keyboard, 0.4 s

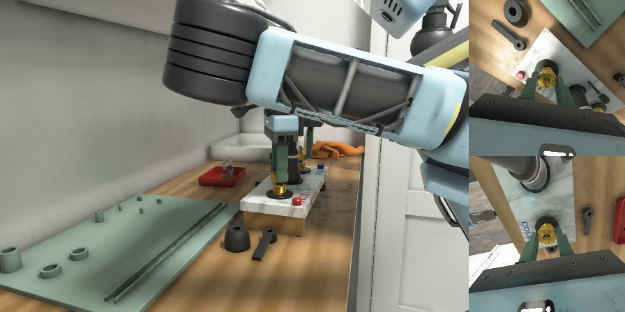R 166 177 828, 1 100 0, -92 1 39, 34. L 87 177 643, -1 100 0, -6 0 100, 34. Base. Camera 287, -1 21 98, 100 3 0

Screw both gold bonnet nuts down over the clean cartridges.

R> f6 x12 L> a1 f6 s1 x13
